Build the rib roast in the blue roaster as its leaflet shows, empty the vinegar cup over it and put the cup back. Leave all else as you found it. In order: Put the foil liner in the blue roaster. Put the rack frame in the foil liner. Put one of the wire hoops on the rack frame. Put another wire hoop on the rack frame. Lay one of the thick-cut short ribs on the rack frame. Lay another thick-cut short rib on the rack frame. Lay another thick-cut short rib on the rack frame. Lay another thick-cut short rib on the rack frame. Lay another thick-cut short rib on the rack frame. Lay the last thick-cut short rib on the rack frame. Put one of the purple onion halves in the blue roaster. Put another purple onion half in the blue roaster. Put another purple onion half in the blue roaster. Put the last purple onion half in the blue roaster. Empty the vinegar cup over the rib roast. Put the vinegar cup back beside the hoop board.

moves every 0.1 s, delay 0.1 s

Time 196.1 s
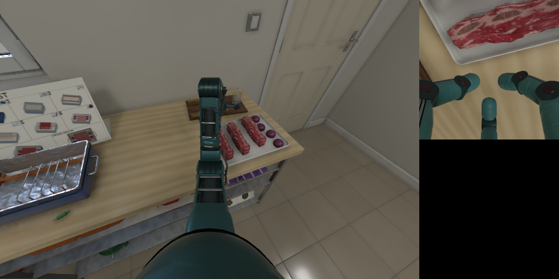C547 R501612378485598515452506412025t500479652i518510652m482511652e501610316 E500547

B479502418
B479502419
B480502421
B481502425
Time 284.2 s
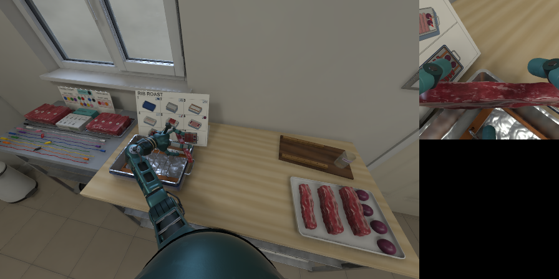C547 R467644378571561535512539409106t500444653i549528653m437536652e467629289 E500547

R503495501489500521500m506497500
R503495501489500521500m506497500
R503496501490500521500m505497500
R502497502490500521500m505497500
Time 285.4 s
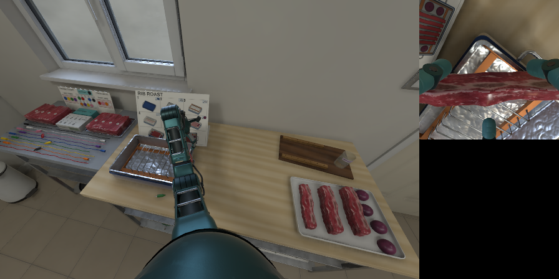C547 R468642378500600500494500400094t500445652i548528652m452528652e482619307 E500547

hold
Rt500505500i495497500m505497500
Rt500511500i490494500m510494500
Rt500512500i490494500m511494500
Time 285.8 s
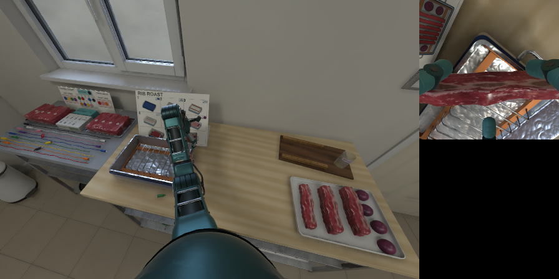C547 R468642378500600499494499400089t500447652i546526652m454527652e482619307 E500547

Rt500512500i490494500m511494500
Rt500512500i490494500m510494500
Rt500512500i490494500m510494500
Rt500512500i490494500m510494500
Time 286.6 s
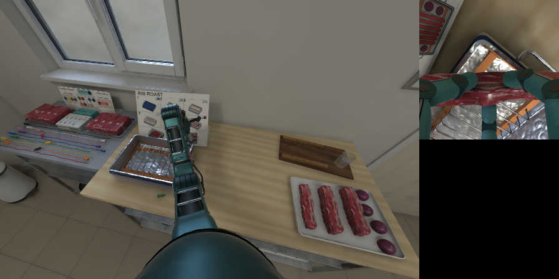C547 R468642378500600499494499400032t500477653i522513653m478513652e482619307 E500547

Rt500498500i495497500m499500500
Rt500506497i494496496m508495496
Rt500513495i487492493m515491493
Rt500517493i481489489m521488489
Rm522488488
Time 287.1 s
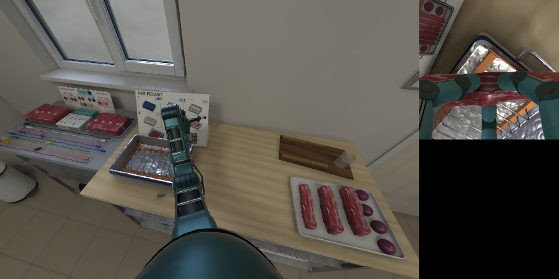C547 R468642378500600499494499400025t500481652i517510652m479512653e482619307 E500547

Rt500510495i486493492m523487487
Rt500510495m521488489
Ri487493492
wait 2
R496490499500502501500
R489483498500504502500
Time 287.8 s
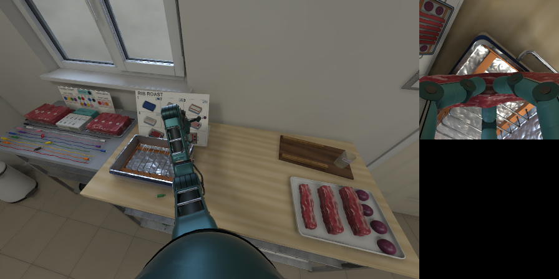C547 R468642378500600499494499400019t500486650i512507650m478512653e482619307 E500547

R474486496500509503500
R461494493500514505500
R451499492499518507500
R447501492499519507500
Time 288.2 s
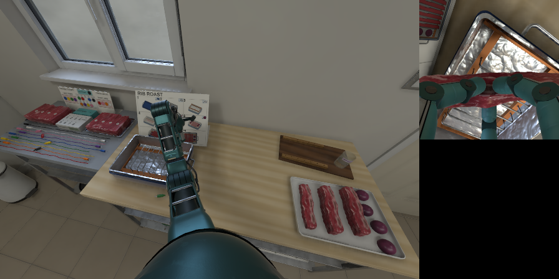C547 R458638377495600499482499402018t500486650i512507650m478513653e476616308 E500547

R446501491499519507500
R447500491499519507500
R447500491500520508500
R449501491500519507500
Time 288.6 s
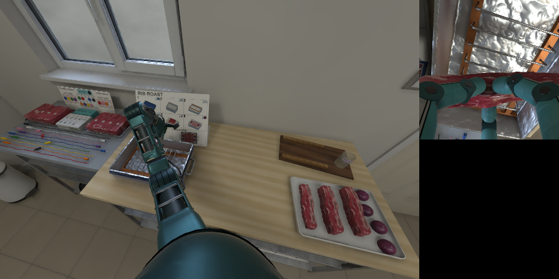C547 R438639373486599500458494409018t500486650i512507650m478513653e465611306 E500547

R459503493499515506500
R471504495499511505500
R486503497500506503500
R496500499
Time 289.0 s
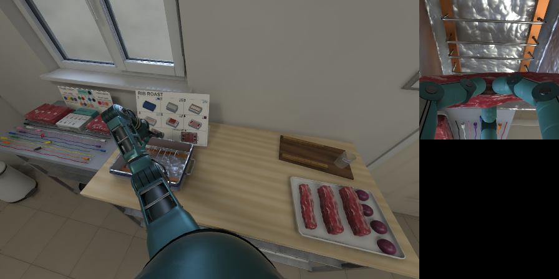C547 R417640370477597504437488424018t500486650i512507649m478513653e456605304 E500547

hold
hold
hold
R505505500501500508500
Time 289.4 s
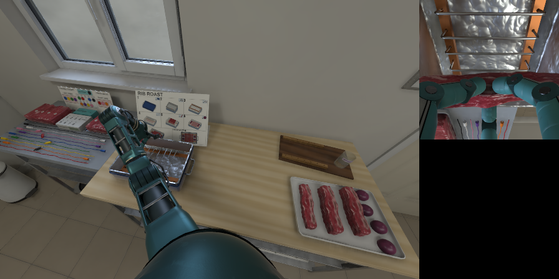C547 R415640370476597505436488425018t500486650i512507649m478513653e455604304 E500547

R510510499503500515500
R513514498504500518500
R511514498503499517500
R505515498502499512500
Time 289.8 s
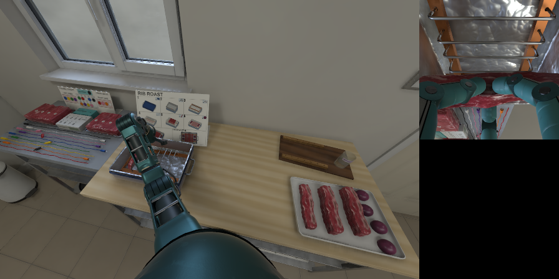C547 R418645369457590509439478424018t500486650i512507649m478513653e463615301 E500547

R500513499501500506500
R499510500
R500507501
R500504500
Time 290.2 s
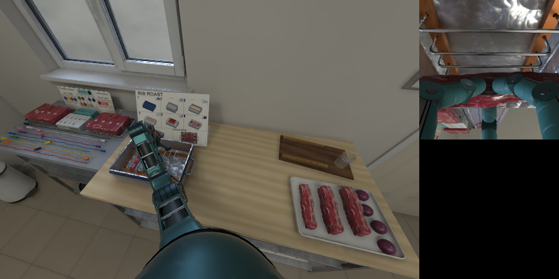C547 R419650369450586509441474423018t500486650i512507649m478513653e468622298 E500547

R501503500
R500502499500500497500
R499502500499500494500
R496502501498500489500
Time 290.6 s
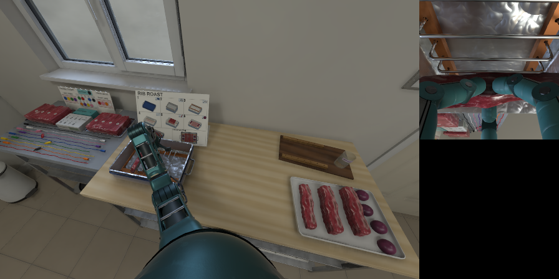C547 R418652369452587509441476423018t500487650i512507649m478513653e468622298 E500547

R493504502497500485500
R491506501497500485500
R492507501497500487500
R493508502498501489500
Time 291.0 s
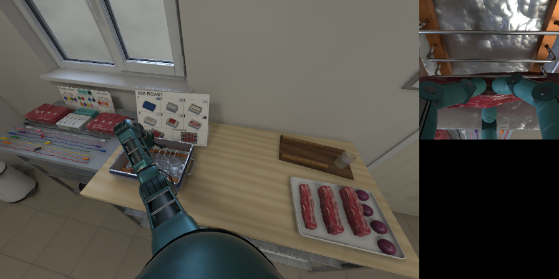C547 R416655370471595505437485424018t500487650i512507649m478513653e460614301 E500547

R494507501498501491500
R497504500499500495500
hold
hold
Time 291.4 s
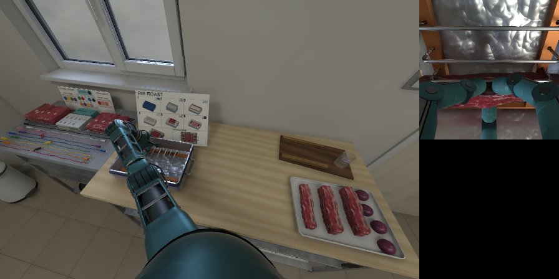C547 R414657371481598503435490425018t500487650i511507649m478513653e454604304 E500547

R500501500500500500500t500508496
Rt500503498i494497496m516490492
Rt500493501i504502501m507496497
Rt500487503i511506503m500500499
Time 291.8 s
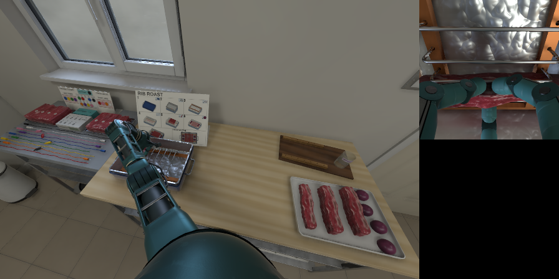C547 R414657371481598503435490425018t500487649i511507649m478513653e454604304 E500547

Rt500486504i512507504m499500500
Rt500486504i512507504
Rt500489503i510506503
hold
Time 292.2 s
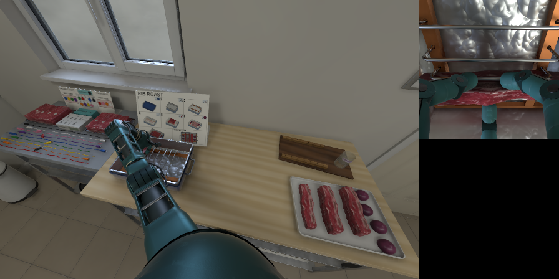C547 R414657371481598503435490425035t500474652i521512652m477513653e454604304 E500547

Rt500494501i507504501
Rt500502500
R500502499t500504499i506503502m500500499
R501500499t500505499
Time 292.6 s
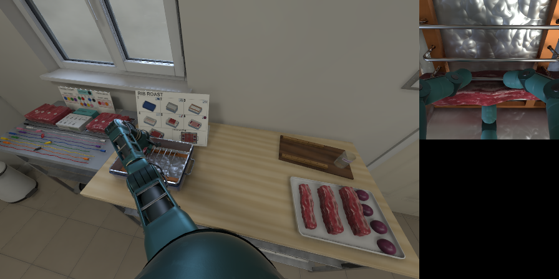C547 R414657371481598503435490425040t500469653i524514652m476514653e454604304 E500547

R501498499
R502493500i500500501
R503486500i496498499
R504483500i495497499
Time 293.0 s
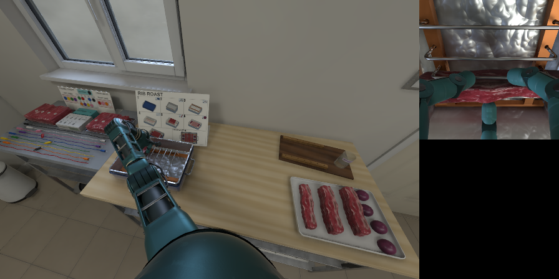C547 R415655370481598503435490425041t500473652i528516654m476514652e454604303 E500547

R504484499
R502490499
hold
hold
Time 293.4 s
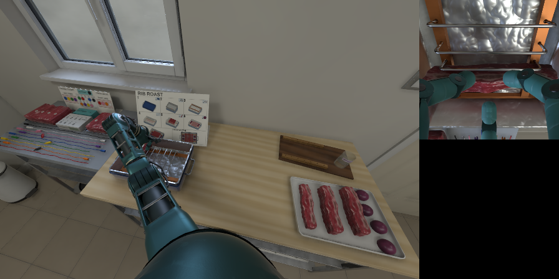C547 R416649370481598503435490425038t500473652i524514653m476514652e454604304 E500547

hold
R511491500502508505500t500494500i505503500m495503501
R524484500504517510500t500489500i510506500m490506501
R539489499507526515500t500484500i514508500m486508500
R549497498508533519500t500483500i516509500m484509500
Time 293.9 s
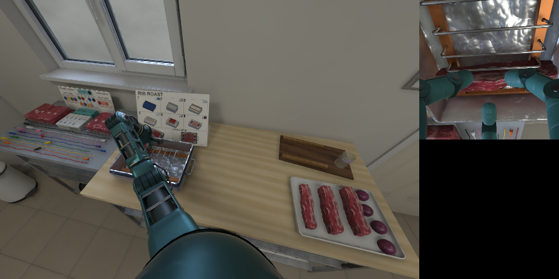C547 R420646370475596509427487432047t500468652i527516653m473516653e459610303 E500547

R554502497509537522500t500484500i515508500m486508500
R555502497509538523500
R555502496509538522500
R555502496509538521500
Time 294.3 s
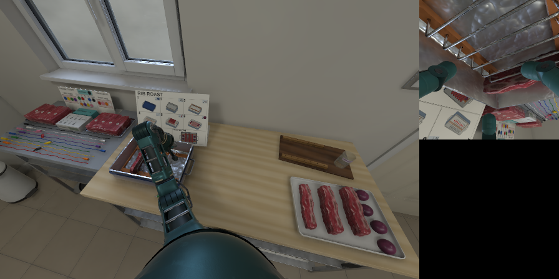C547 R441645370459582539409468473085t500449653i544525653m456525653e474628294 E500547

R555503495509537521500
R555502495510536520500
R554502494510535519500
R555503492509535518500t500493501
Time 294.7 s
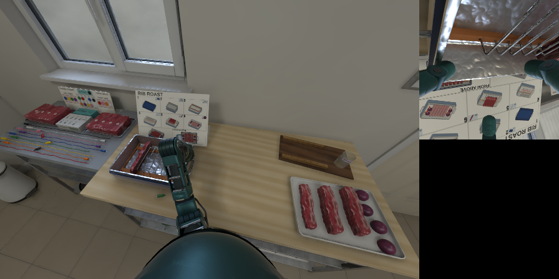C547 R464644369466562571421440514085t500453652i546527653m455526653e487640282 E500547

R553502493509534518500t500497500
R552501492509534518500
R551501490509534518500
R551501489508534517500
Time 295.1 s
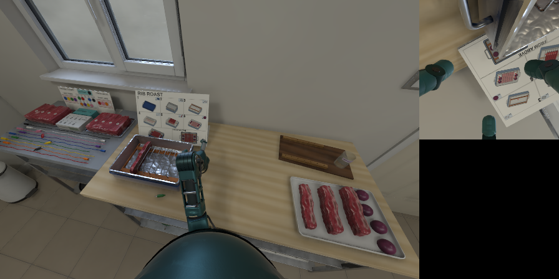C547 R488645366493545589454419537089t500447653i546527653m455526653e495646271 E500547

R551500488508533517500
R551500487508533517500
R551500487508533517500
R551500486507534517500
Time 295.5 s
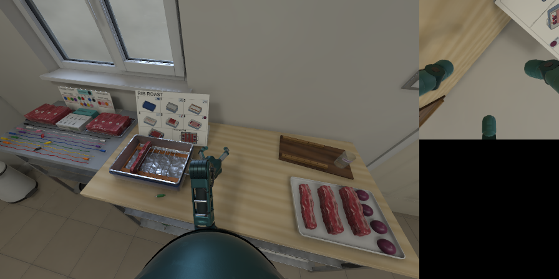C547 R508645362523537590491409540089t500447652i546527653m455526653e499648265 E500547

R550500485507534516500
R549500484508533516500
R549500482508534516500
R549499481508535517500
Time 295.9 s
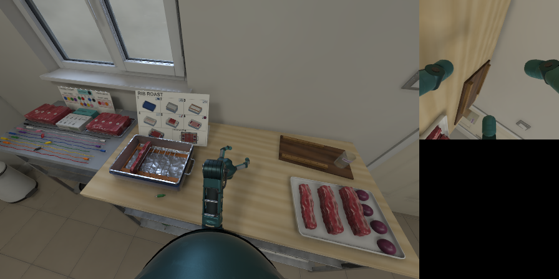C547 R534645354559539571535409520089t500447652i546527653m455526653e503648265 E500547

R549499480509535517500
R549499480509535516500
R548499479509535516500
R549499478509535516500
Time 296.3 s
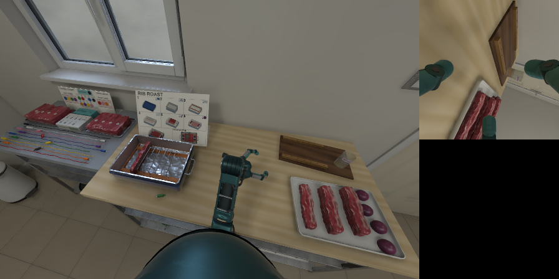C547 R556645345577549541559420484089t500447652i546527653m455526653e508646270 E500547

R549499477510536517500
R549499476511537517500
R548498475511538517500
R548498475511539518500
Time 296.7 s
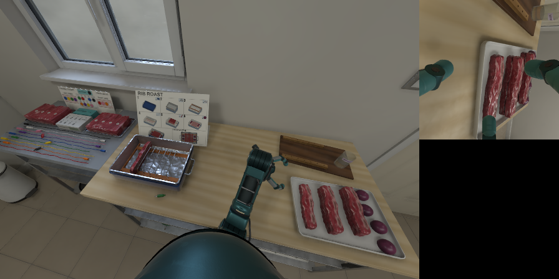C547 R577645334576565507556441442089t500447652i546527653m455526653e519641277 E500547

R548498474512539518500
R549499474513539518500
R548499474514540518500
R547498474515540518500
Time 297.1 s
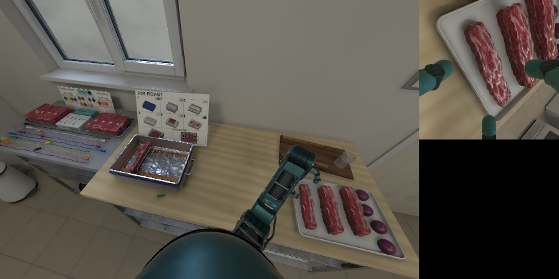C547 R597645322551584482524466409089t500447652i546527653m455526653e537633281 E500547

R546498474515539518500
R546499474516539517500
R544500475516538517500
R542500476516537516500
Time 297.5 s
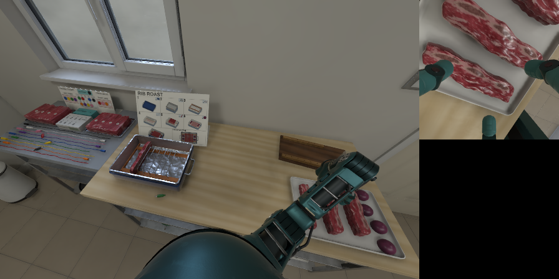C547 R614645313518596481480485403089t500447652i546527653m455526653e556622276 E500547

R535501481513531513500
R526503486510523510500
R514502492505513505500
hold
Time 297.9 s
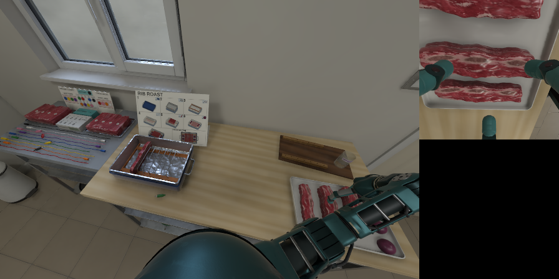C547 R630646304488599501435493425089t500447652i546527653m455526653e568612269 E500547

R500500501500500499500
hold
R500502501
R501510505500498499500
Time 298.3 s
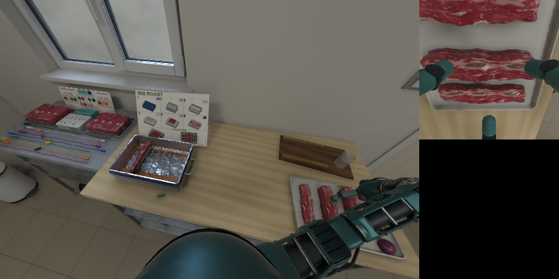C547 R632646303487599503432494427089t500447652i546527653m455526653e569611268 E500547

R502520510500497499500
R502524511500496500500
R502522508500497500500
R501519505
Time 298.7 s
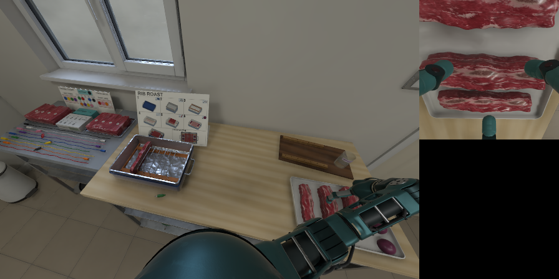C547 R632653306488599503435494425089t500447652i546527653m455526653e568611269 E500547

R500517502500499499500
R500516501
R500516500
R500511500
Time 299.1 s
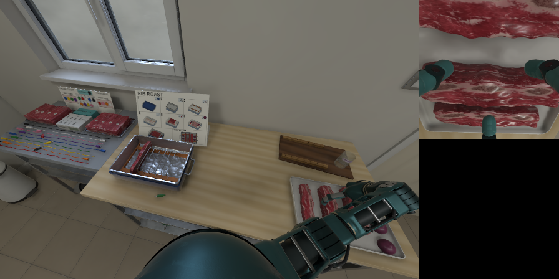C547 R633661307488599502436494423089t500447652i546527653m455526653e568612269 E500547

hold
hold
hold
Rt500505500i496498500m504498500
Rt500511500i491495500m509495500
